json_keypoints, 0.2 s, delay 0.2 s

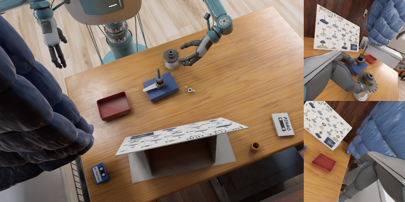R 501 -118 297, 0 0 -100, 100 0 0, 96, tips 15 -12 123, 21 106 124, 4 106 125. L 433 347 96, -16 -89 -44, -98 18 0, 63, tips 15 -8 124, 24 -85 126, 6 -85 125. Base. Camera 1124 234 988, -47 -5 -88, 10 99 -11
{"right": {"points": [501.1, -118.3, 417.4, 443.1, -118.4, 297.4, 559.1, -118.4, 297.4], "thumb": [15.0, -12.0, 123.1], "index": [21.2, 105.6, 124.3], "middle": [4.0, 106.3, 125.3]}, "left": {"points": [453.0, 453.1, 148.2, 392.8, 354.3, 96.0, 474.1, 339.4, 95.8], "thumb": [15.5, -7.7, 124.2], "index": [24.0, -85.3, 125.7], "middle": [6.2, -85.4, 125.4]}, "base": [0.0, 0.0, 0.000]}

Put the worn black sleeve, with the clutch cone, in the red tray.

{"right": {"points": [501.1, -118.2, 417.5, 443.1, -118.3, 297.6, 559.1, -118.3, 297.5]}, "left": {"points": [495.7, 407.4, 208.3, 436.3, 327.3, 130.0, 516.2, 308.9, 131.0], "thumb": [15.6, -7.4, 124.2], "index": [24.0, -85.6, 125.7], "middle": [6.2, -85.9, 125.4]}}
